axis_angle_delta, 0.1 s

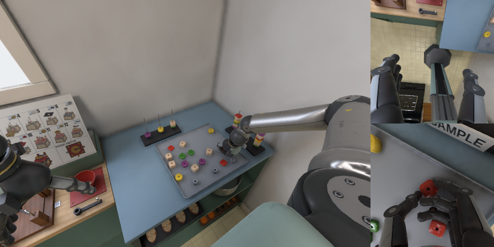R 474 -537 17, 32 -19 -93, -82 -54 -18, 0, tips 0 -30 146, 23 14 147, 0 -15 123, -23 -20 110. L 389 133 365, 0 0 -100, 0 -100 0, 126, tips 0 76 145, 23 -74 147, 0 -74 147, -23 -74 147. Base. Head -32 42. Camera 125 -45 728, 63 -39 -67, -53 -85 0

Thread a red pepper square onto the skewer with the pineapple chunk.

right position: -0.1 -0.1 0.4; rotation: 0.19 0.98 0.09 0.4; gripper: 0.1; thumb: 0.0 0.2 0.0; index: 0.0 0.3 0.1; middle: 0.0 0.0 0.0; ring: 0.0 0.0 0.0
left position: 0.0 0.0 0.0
base: 0.0 0.0 0.0
